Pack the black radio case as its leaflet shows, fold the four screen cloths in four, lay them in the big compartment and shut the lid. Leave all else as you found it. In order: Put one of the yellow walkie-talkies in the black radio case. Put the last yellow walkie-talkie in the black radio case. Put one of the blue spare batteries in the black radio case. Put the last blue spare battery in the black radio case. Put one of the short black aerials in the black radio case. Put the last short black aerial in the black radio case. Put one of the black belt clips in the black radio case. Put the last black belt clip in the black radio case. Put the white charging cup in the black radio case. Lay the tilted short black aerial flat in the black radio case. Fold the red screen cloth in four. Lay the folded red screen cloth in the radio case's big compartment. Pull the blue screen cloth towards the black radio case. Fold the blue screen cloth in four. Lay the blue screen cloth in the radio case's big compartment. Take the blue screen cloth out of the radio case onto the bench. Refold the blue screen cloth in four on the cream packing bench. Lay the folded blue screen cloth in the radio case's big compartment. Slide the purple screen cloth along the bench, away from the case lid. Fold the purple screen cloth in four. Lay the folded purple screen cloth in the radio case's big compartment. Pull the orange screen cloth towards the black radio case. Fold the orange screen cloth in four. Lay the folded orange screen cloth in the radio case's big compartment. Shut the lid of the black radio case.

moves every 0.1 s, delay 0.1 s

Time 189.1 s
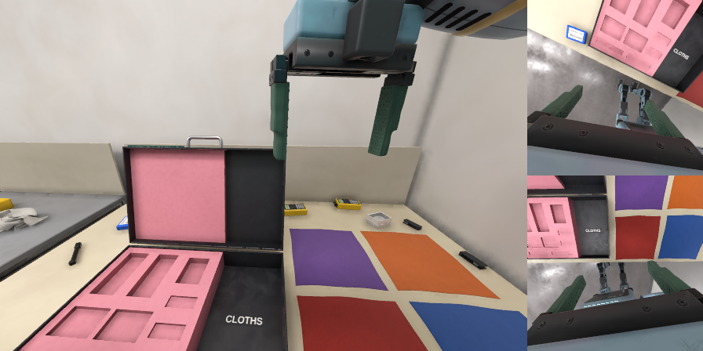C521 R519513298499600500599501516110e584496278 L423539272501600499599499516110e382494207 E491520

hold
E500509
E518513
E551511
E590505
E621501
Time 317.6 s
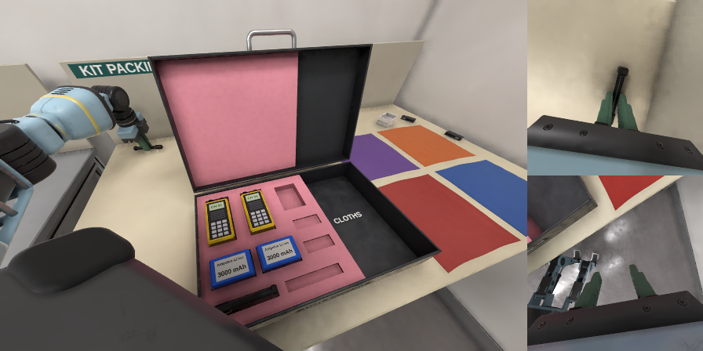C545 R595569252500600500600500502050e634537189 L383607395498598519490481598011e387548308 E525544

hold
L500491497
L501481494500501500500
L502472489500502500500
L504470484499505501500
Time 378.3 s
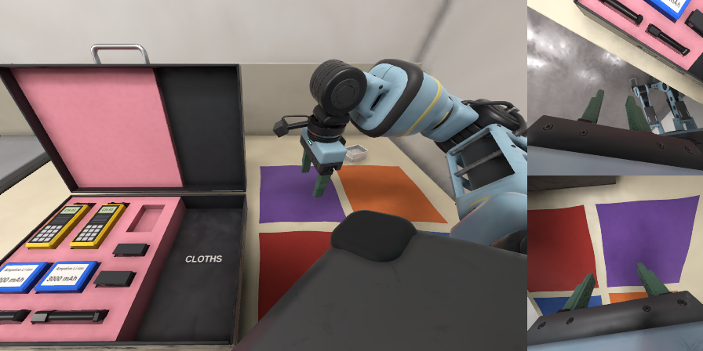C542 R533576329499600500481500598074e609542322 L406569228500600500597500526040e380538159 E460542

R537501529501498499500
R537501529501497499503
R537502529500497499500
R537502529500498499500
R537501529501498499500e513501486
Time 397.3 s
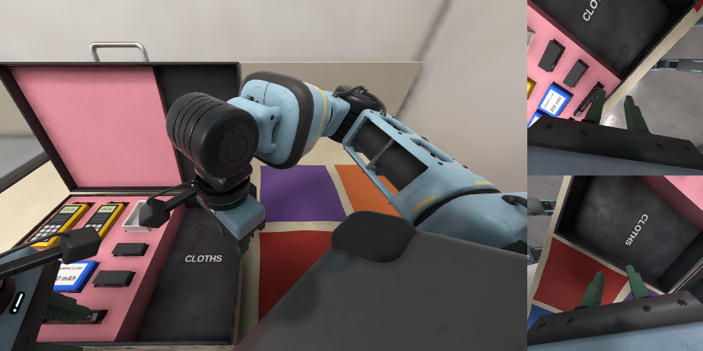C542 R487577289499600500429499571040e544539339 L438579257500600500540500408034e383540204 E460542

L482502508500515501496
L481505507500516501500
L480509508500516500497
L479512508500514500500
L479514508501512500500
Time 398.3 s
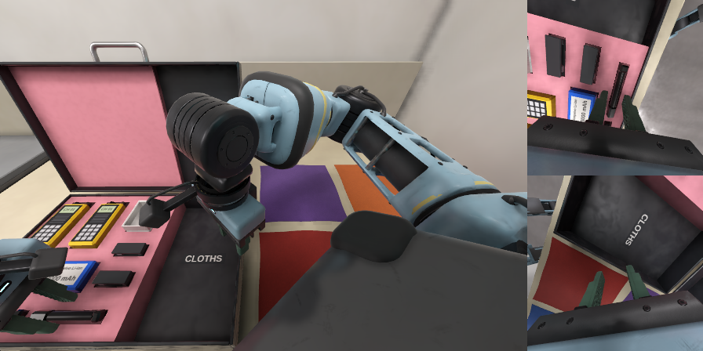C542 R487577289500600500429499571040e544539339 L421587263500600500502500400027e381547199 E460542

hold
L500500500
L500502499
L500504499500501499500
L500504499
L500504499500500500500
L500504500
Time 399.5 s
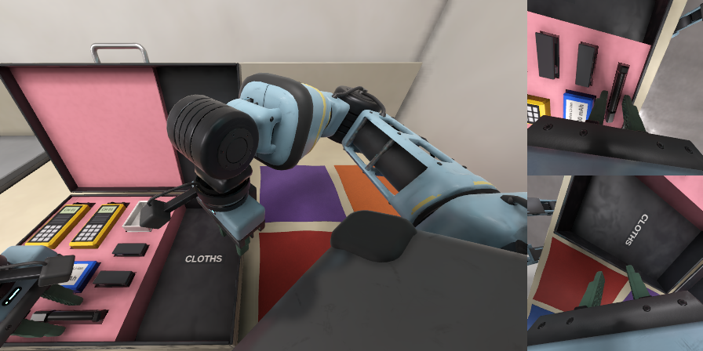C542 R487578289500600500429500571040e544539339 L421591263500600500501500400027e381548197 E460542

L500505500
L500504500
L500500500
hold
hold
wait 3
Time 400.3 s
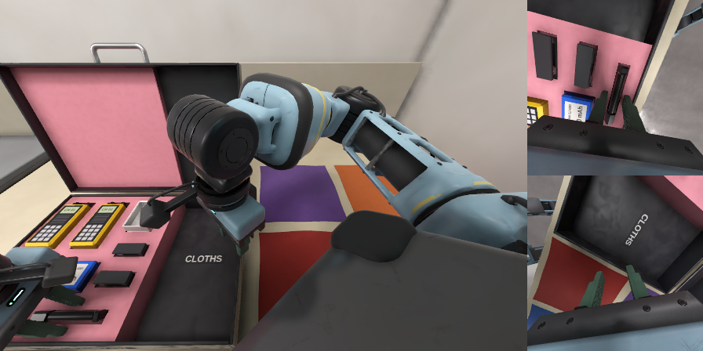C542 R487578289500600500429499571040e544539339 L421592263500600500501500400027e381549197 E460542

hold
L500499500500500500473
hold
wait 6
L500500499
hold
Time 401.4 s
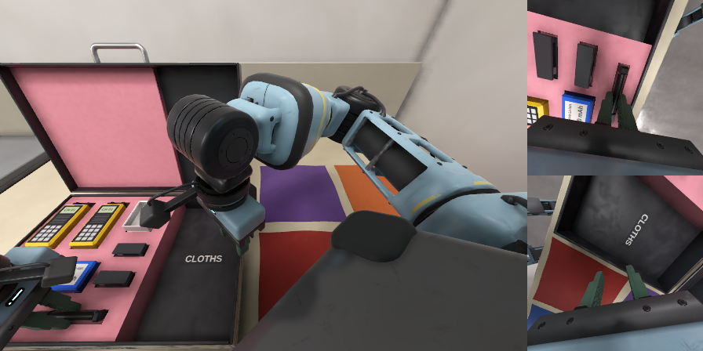C542 R487578289500600500429499571040e544539339 L421592263500600500501500400011e381548197 E460542

L500500498
hold
L500500499
hold
hold
L500500500500500500515
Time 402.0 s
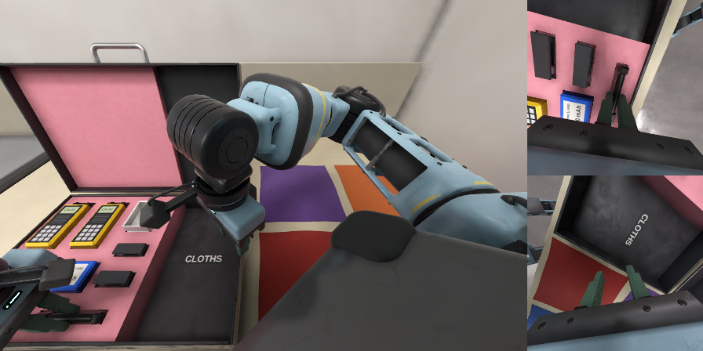C542 R487578289500600500429499571040e544539339 L421592262500600500501500400011e381549197 E460542

hold
hold
hold
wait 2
L501491500
L501482499
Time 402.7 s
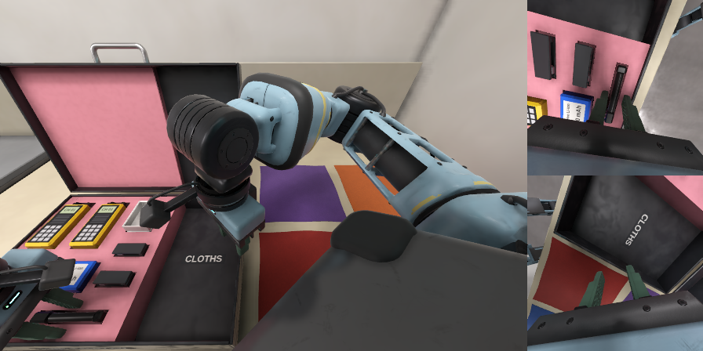C542 R487578289500600500429500571040e544539339 L421591262500600500501500400026e381548197 E460542

L503477498500497500500
L507477497500495500503
L512483496500491500500
L516491494500487500500
L519496493500485500500
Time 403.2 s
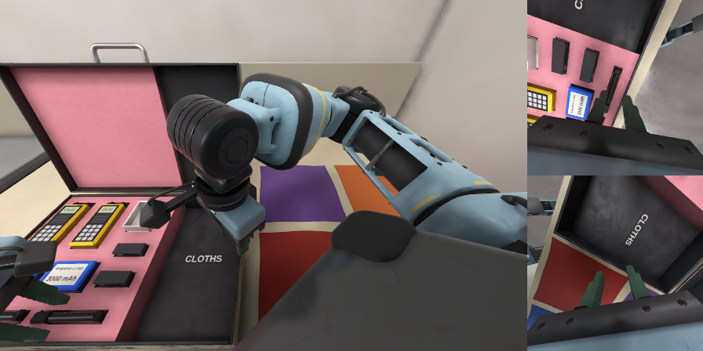C542 R487578289500600500429500571040e544539339 L426581260500600501515501401029e382543199 E460542

L520497493500484499505
L520498493500484499500
L520498493499484500500e503493509
L520497492499485500500e502492507
L520497492500485500504
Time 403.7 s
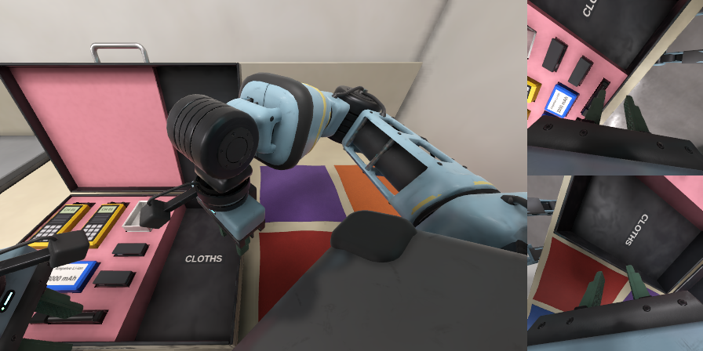C542 R487578289500600500429500571040e544539339 L437579256500600500543500410034e383540203 E460542

L520498492500484499500
L520498493500484499500
L519497494500486500500
L516498494500488500500
L512499495500490500500
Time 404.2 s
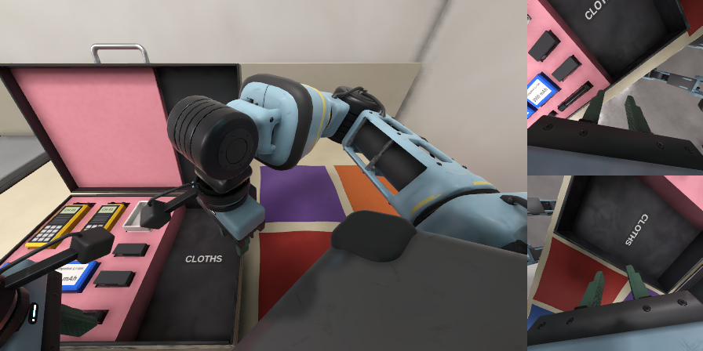C542 R486578289500600500429500571040e544539339 L447578252500600500566500425038e385538208 E460542

L509499496500493500503
L505499498500496499500
hold
hold
hold
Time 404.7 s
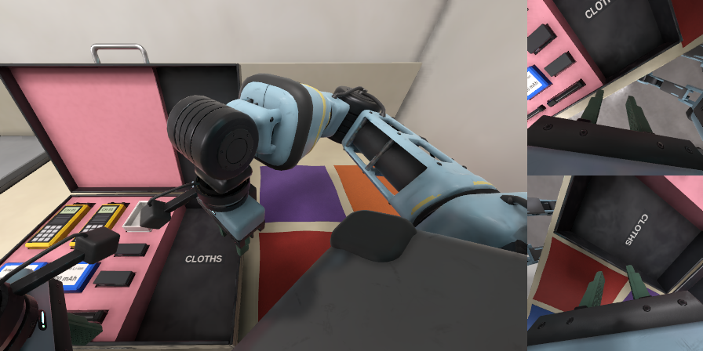C542 R487578289500600500429499571040e544539339 L449578251500600500571500430041e386537210 E460542

hold
B499500497
B497501489
B493503478
B490505466
B486506455
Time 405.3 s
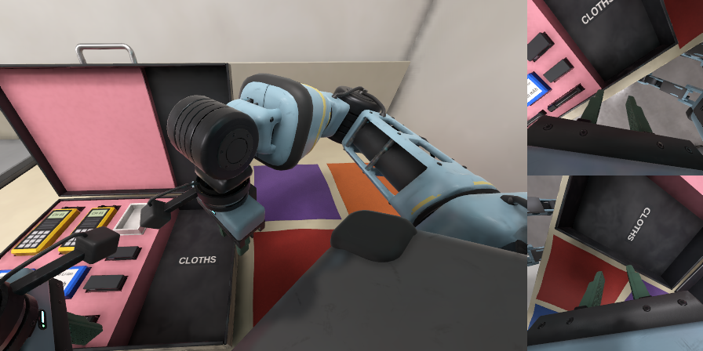C542 R487578289500600500429500571040e544539339 L449578251501600500571500430041e386537209 E460542

B484508445
B481509437
L500500500 B480510430
B478511426
B477511423
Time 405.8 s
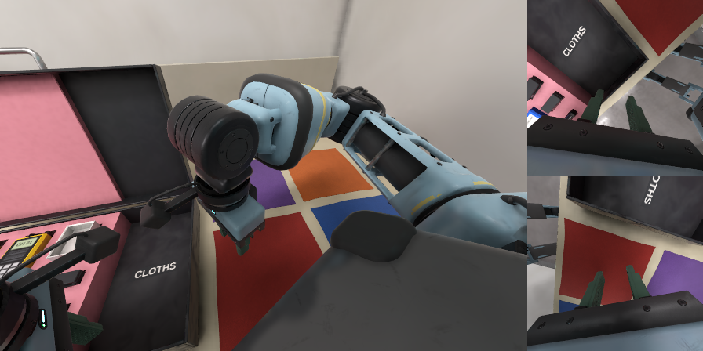C542 R486578289499600500429499571040e544539339 L449578252500600500571500430041e386537209 E460542

B477511422
B478511423
B479511426
B480510431
B482509438
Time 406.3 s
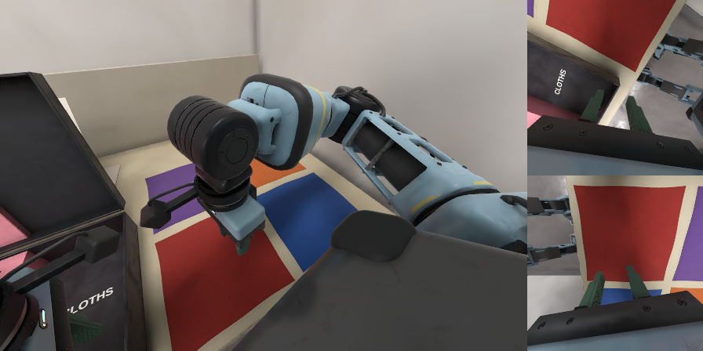C542 R486578289499600500429499571040e544539339 L449578252500600500571500430041e386537210 E460542

B484508446
B486506455
B490504465
B493503476
B497502489
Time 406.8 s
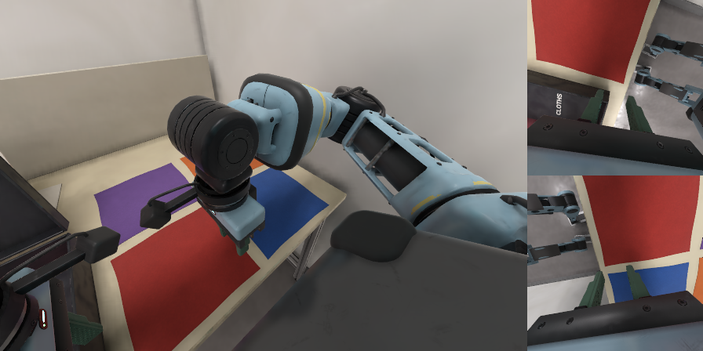C542 R486578289499600500429499570040e544539339 L449578252500600500571500430041e386537210 E460542

hold
hold
hold
hold
hold
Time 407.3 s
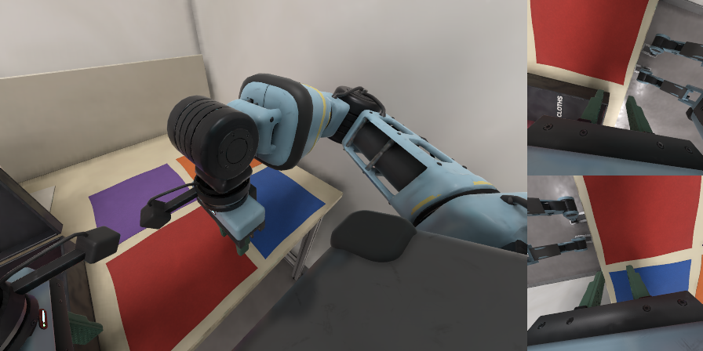C542 R486578289500600500429499571040e544539339 L449578252500600500571500430041e386537210 E460542

hold
hold
E512501
E538503
E571505
E600507
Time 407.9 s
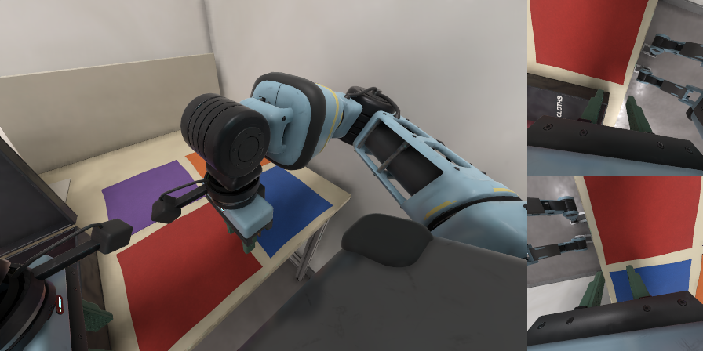C543 R495578290500600500439499579040e558539332 L453578258500600500561500421041e384537225 E467543

E615508
E612508
E591507
E557505
hold
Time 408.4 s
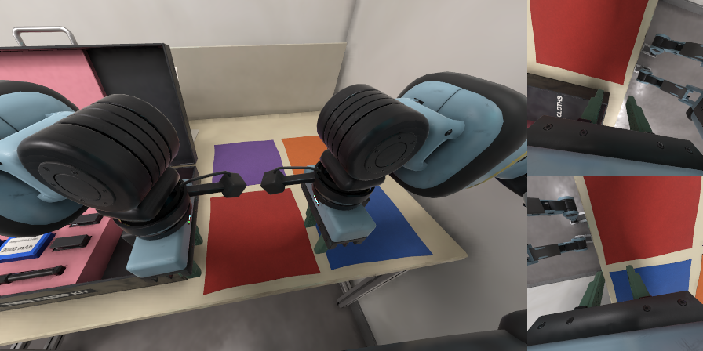C545 R527577285500600500487499599040e603538289 L475577278501600500513500401041e399536284 E498545

hold
hold
hold
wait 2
R500506500 L500506500
R501512500 L501512501
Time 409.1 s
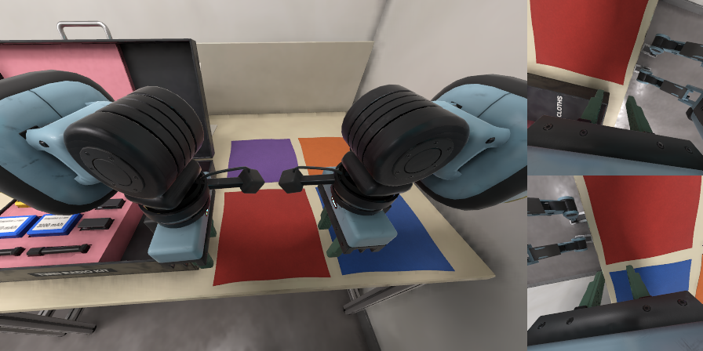C545 R529577284500600501491499600040e605539285 L477577279501600500509500400041e401537288 E500545

R502518499 L501518501
R502521500500501500500 L501523501500501500500
R502524499 L501526501
R502526499 L501526502500501500500
R502526500500501500500 L501527502
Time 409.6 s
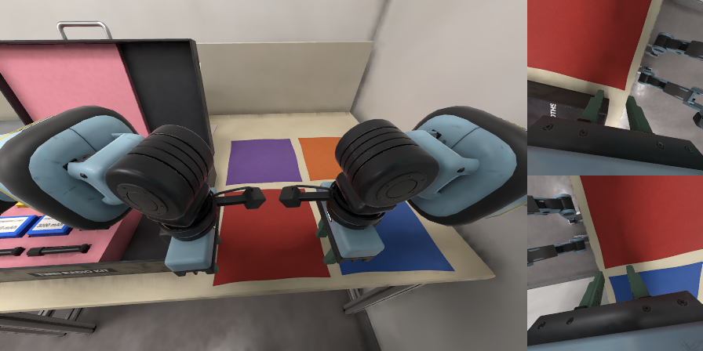C545 R530588284500600500492500600040e607546284 L477589280500600500508500400041e401545288 E500545

R503526500 L501527502
R503524500 L501525501
R502521499 L501522501500501500500
R501516499 L500516501
R501512500500501500500 L500512501
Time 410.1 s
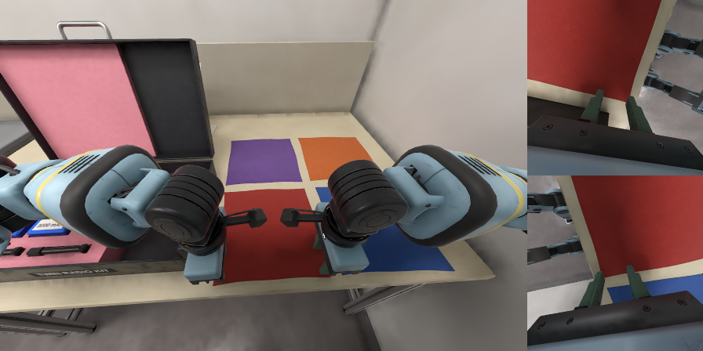C545 R531601284500600500493500600040e609553282 L478602280500600499507499400041e401552287 E500545

R500506500
L500502500
R500500500
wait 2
R500501500 L500501500
R500502500 L500502500
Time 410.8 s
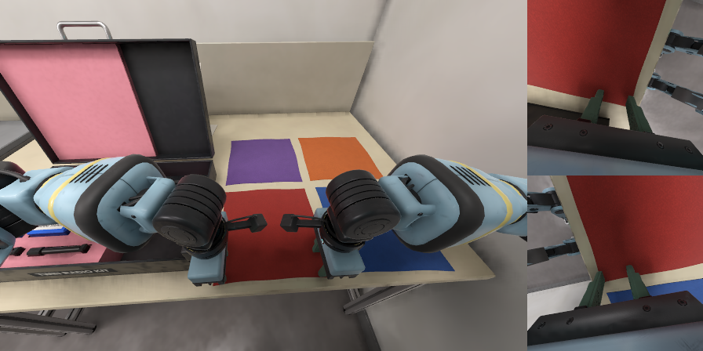C545 R531603284500600500494500600040e609554282 L478604280500600500507500400041e400553287 E500545

R500503500 L500503500
R500503500 L500503500
R500503500 L500503500
R500503500 L500503500
R500503500 L500503500
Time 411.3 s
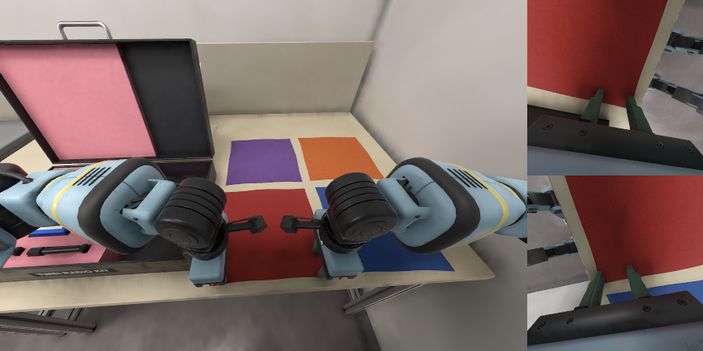C545 R531605284500600500494500600040e609555282 L478606280500600500507500400041e400554287 E500545

L500503500500500500497
hold
L500503500
hold
R500503500500500500494 L500503500500500500496
hold
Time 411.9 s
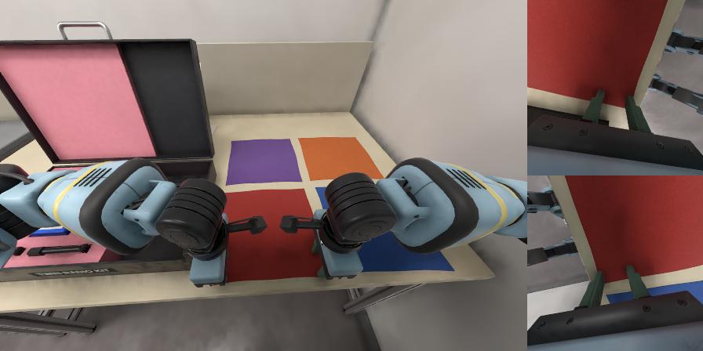C545 R531605284500600500494500600040e609555282 L478606281500600500507500400034e400555287 E500545

L500502500
hold
R500502500500500500495 L500503500500500501495
hold
R500503500500500500495 L500502501500500500495
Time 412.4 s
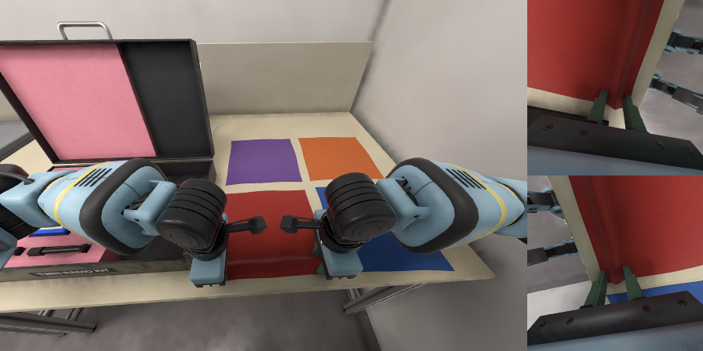C545 R531605284500600500494500600029e609555282 L478606280500600500507500400029e401554287 E500545

hold
R500502500500500500494 L500503500500500500495
hold
R500503500500500500496 L500503500500500500494
L500502500
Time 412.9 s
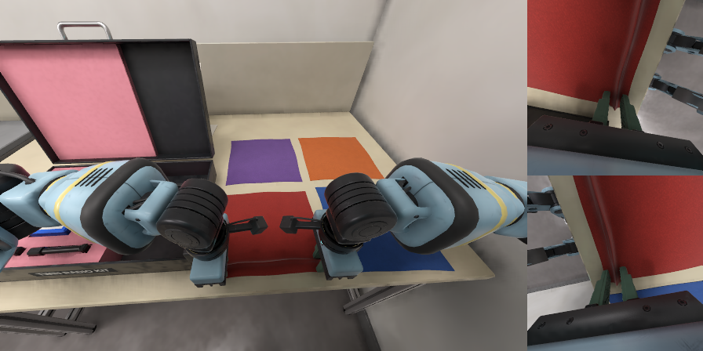C545 R531605284500600500494500600015e609555282 L478606280500600500507500400014e401554287 E500545

R500503500500500500493 L500502500500500500493
R500503500500500500493 L500503500500500500493
R500502500500500500495 L500503500500500500495
hold
R500503500
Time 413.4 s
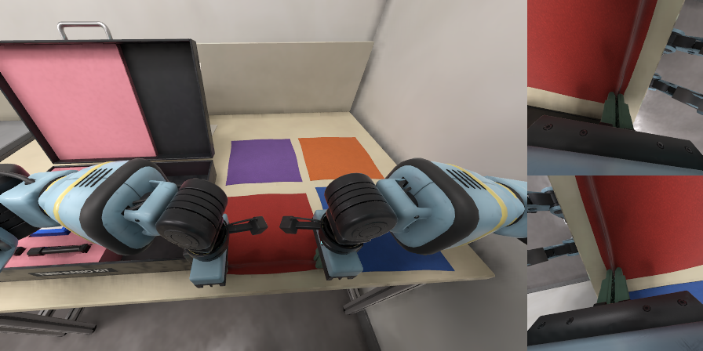C545 R531605284500600500494500600002e609555282 L478606280500600500507500400002e401555287 E500545

L500502501
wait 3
R500500502 L500499502
R500496505 L500496504
R500492507 L499492507
R500488508 L499488508
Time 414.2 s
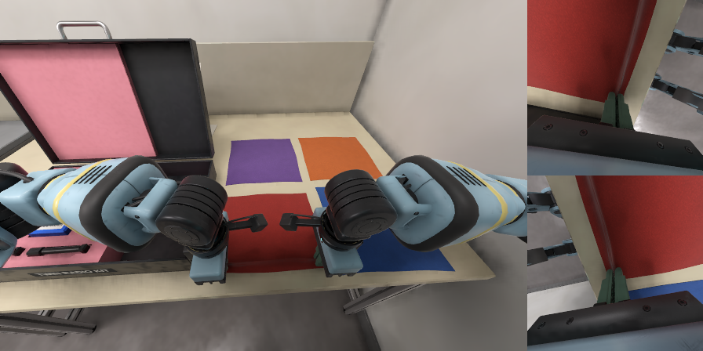C545 R531603285500600500494500600002e609554282 L478604282500600500507500400002e400553287 E500545

R499487510500499500500 L499486509
R499487511 L499486510
R500487511 L499487511
R500487511 L499488512
R499488513 L499488512
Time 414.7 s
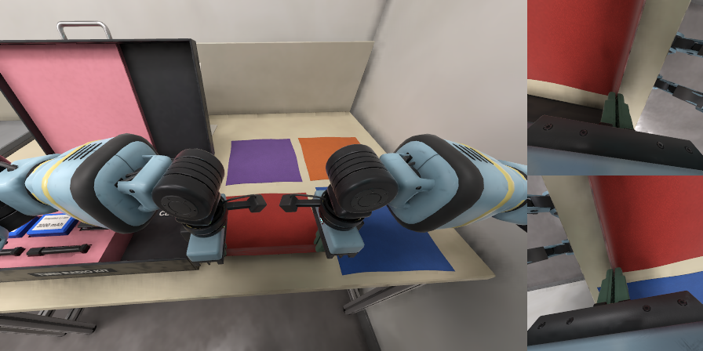C545 R531596291500600500493500600002e608550283 L477597288500600500507500400002e400549288 E500545

R499489513 L499488512
R500489513 L499489513
R500490514 L499490514
R499492515 L499491514
R499494516 L499493515
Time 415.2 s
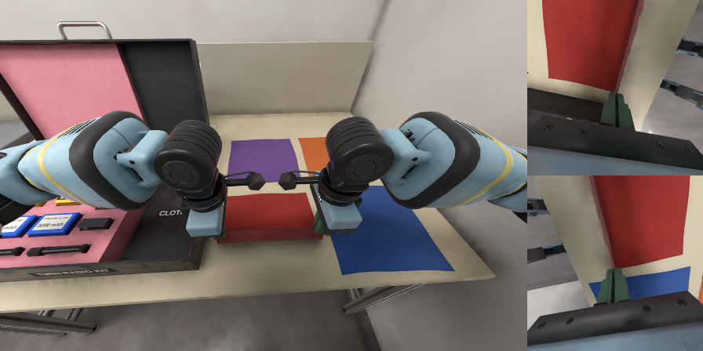C545 R530590298500600500493500600002e606547285 L477591295500600500507500400002e400546288 E500545

R499496516 L499496516
R499498517 L499498517
R499500517 L498500517
R499503516 L498503516
R499506515 L499506515
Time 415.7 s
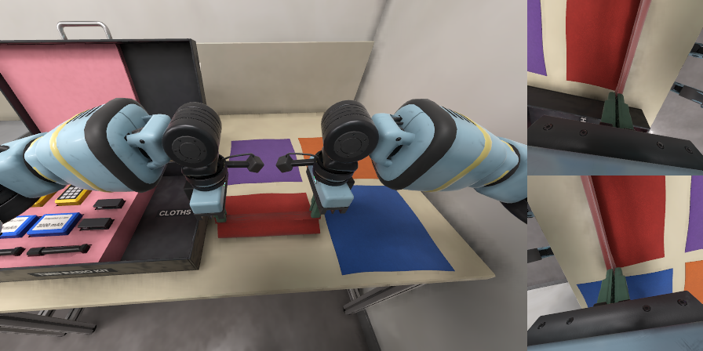C545 R530590307500600500493500600002e604547286 L476590304500600500507500400002e401546288 E500545

R500508515 L499508515
R500510515e496501502 L499509514e500501500
R499511514 L499510514
R499511513 L499511514
R500512512 L499512512
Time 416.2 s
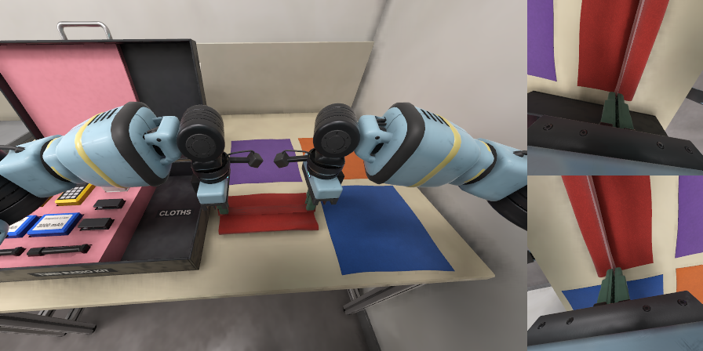C545 R529595315500600500493500600002e601549287 L476596312500600500507500400002e402548289 E500545

R500512512 L499513512
R499512511 L499513512
R499512510 L499511510
R500511510 L499510509
R500508507 L499508507
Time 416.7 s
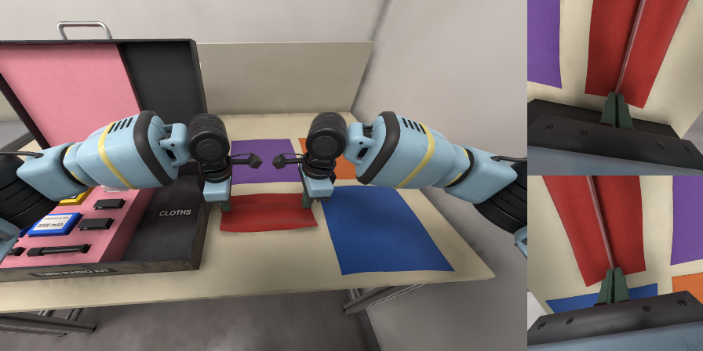C545 R529601321500600500493500600002e599552288 L475602317500600500507500400002e403551289 E500545

R500506505 L499506505
hold
hold
hold
R500501500500500500534 L500501500500500500534
hold
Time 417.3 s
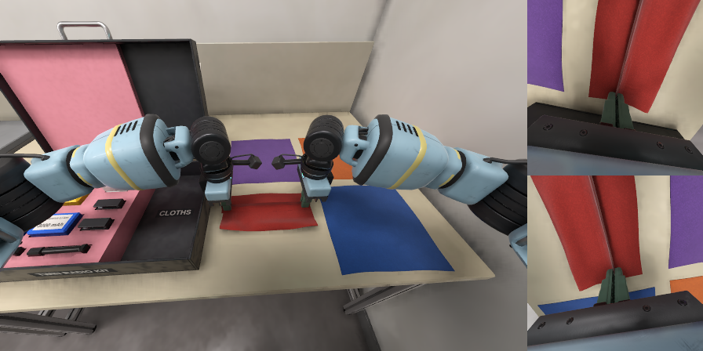C545 R529603322499600500493500600002e599553288 L475603319500600500507500400002e404552289 E500545

hold
hold
L500499500
hold
hold
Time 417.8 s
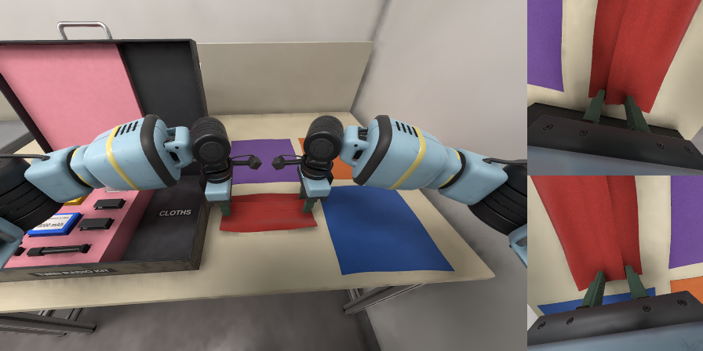C545 R529603322500600500493500600036e599553288 L475604319500600500507500400036e404552289 E500545

hold
R500495501500500499503 L500495500500500500503
R500490501500501499507 L500491500500500500507
R500487498 L500488498
R501488494500500500503 L501488494500500501503
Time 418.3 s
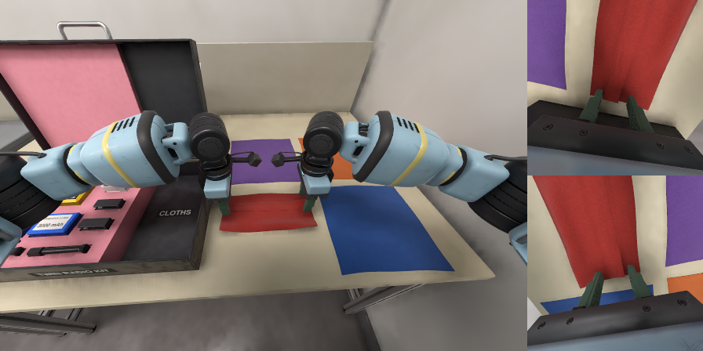C545 R529600322500600500494500600043e598551288 L475600318500600500507500400043e404550289 E500545

R502492487 L501492487
R501497481 L502498481
R501500479e508498496 L501500480e495498498
R501500481500500500504 L501500482500500500504
R501500485 L501500486
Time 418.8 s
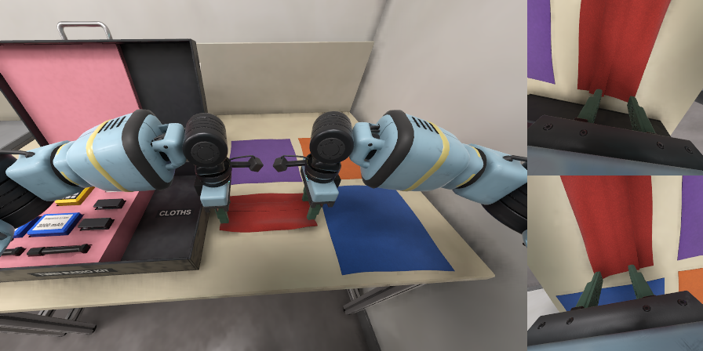C545 R530597313500600500493500600050e602550287 L476598310499600500507500400050e402549288 E500545

R501501490 L501501490
R501500495 L500501495
L500500498
hold
hold
R499503501 L500503501
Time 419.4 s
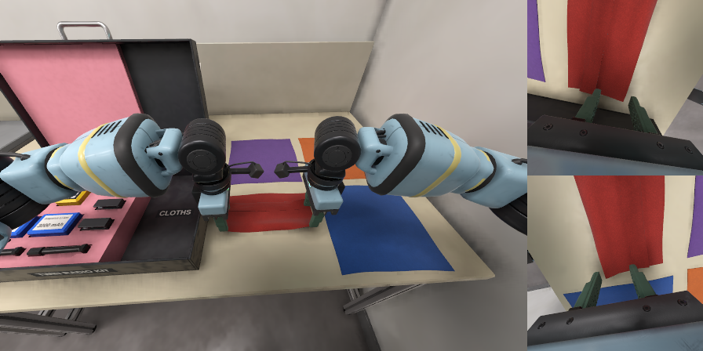C545 R530598310501600500493500600050e603550286 L476598307499600500507500400050e401549288 E500545

R499506502 L500506502
R500510503 L500510503500500499500
R500512503 L500512504
R500510502 L500510503
R500507502 L500506502
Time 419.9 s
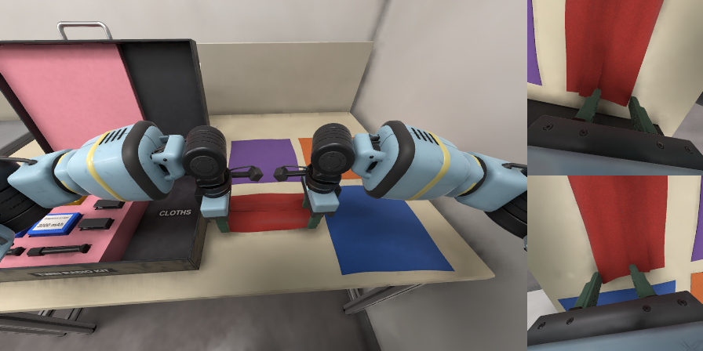C545 R530602312501600500493500600050e602553286 L476603308500600500507500400050e401552288 E500545

R500503501500500501500 L500503501
hold
hold
hold
R500501500 L500501500
R500502500 L500502500
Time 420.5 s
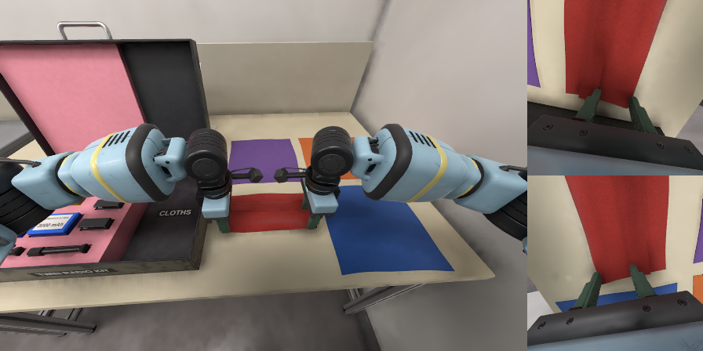C545 R530603312500600500493500600050e603554286 L476604309500600500507500400050e401552288 E500545

R500503500 L500503500
R500503500 L500503500
R500503500 L500504500
R500504500 L500504500
R500504500 L500503500
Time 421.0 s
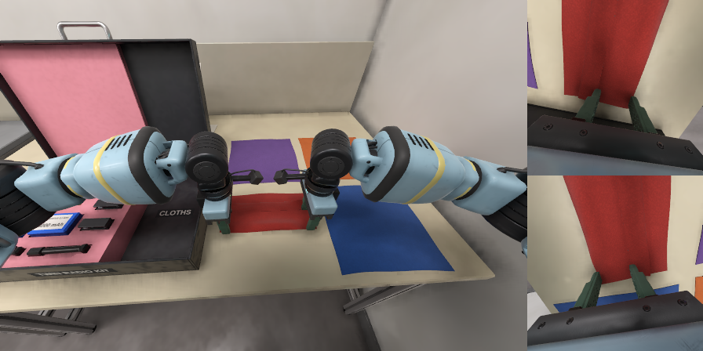C545 R530604312500600500493500600050e603554286 L476606309500600500507500400050e401553288 E500545

R500504500 L500503500
L500504500
hold
R500504500499500500491 L500503500499500500490
L500503500499500500490
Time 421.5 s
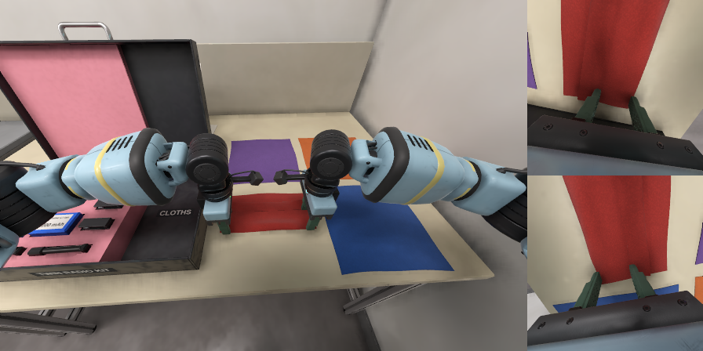C545 R530605312500600501493499600042e603554286 L476606309500600501507501400050e401554288 E500545

R500503499 L500503500499500500490
L500503499499500500503
R500503499499500500495 L500503499499500500497
hold
hold
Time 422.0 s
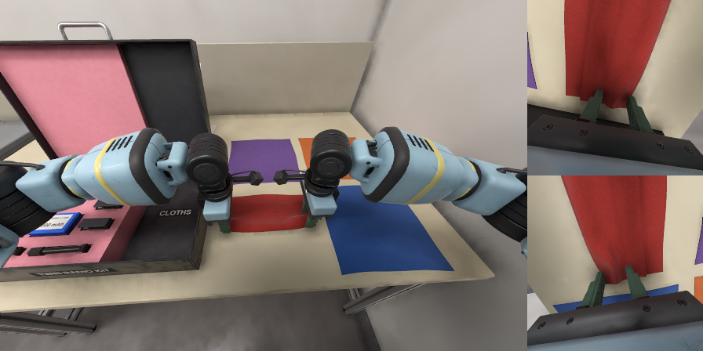C545 R529605312500600501493499600037e603554286 L476606309500600501507501400038e401554288 E500545

hold
R500504500499500500494 L500504500499500500492
hold
L500503499
R501503499
R501503499499500500494 L500503500499500500495
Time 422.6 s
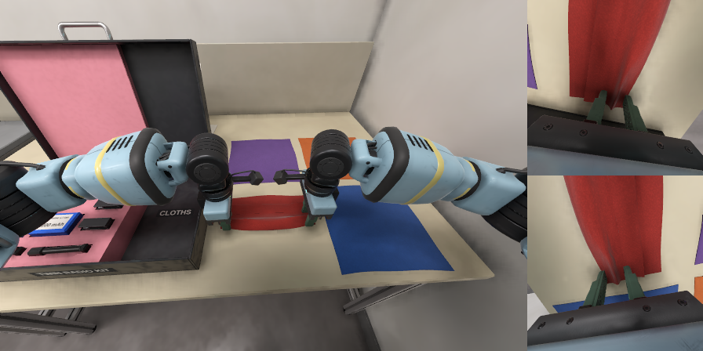C545 R529605312499600501493499600031e603554286 L476606309500600501507501400030e401554288 E500545

hold
R500504499
hold
R500503499498500499493 L500504499499500500493
hold
R500504499499500500500 L499503499
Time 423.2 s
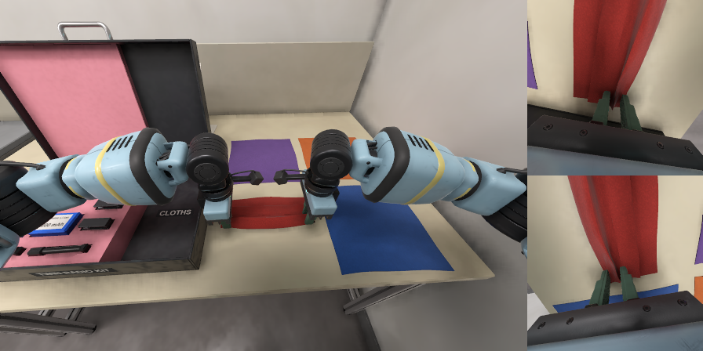C545 R529604312500600500493500600018e602554286 L476606309500600501507501400019e401554288 E500545

hold
R500503499499500500494 L500503499499500500494
hold
L500504500
hold
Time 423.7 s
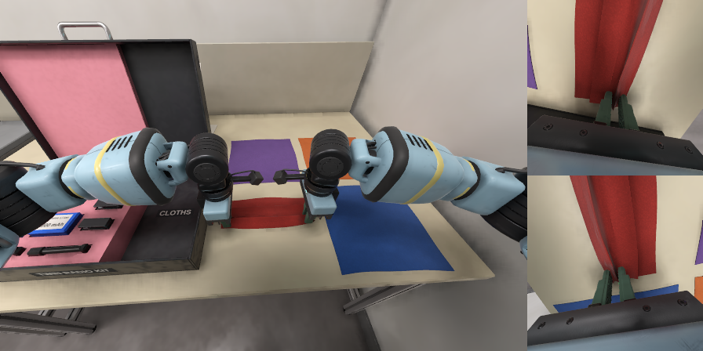C545 R529604312500600500494500600013e602554286 L476606309500600501507501400013e401554288 E500545

R500504499499500500494 L499503499499500500494
R500504500499500500494 L499503499499500500494
hold
hold
R501503499 L500504500
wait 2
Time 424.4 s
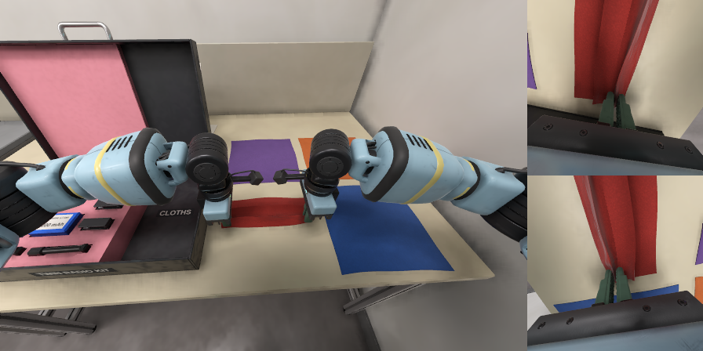C545 R529604312500600500493500600006e603554286 L476606309501600500507500400007e401554288 E500545

R500504500 L499503500
hold
hold
hold
R501503500 L500504500
hold
hold
L499503500
R501504500
hold
hold
L500504500
R501503500
hold
hold
R500504500 L499503500
hold
hold
hold
R501503500 L500504500
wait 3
R501504500 L499503500
hold
hold
L500504500
hold
R501503500
hold
R500504500 L499503500
hold
hold
R501503500
L500504500
hold
R501504500
hold
L499503500
hold
hold
L500504500
R501503500
hold
L499503500
hold
hold
R501500500 L499499501
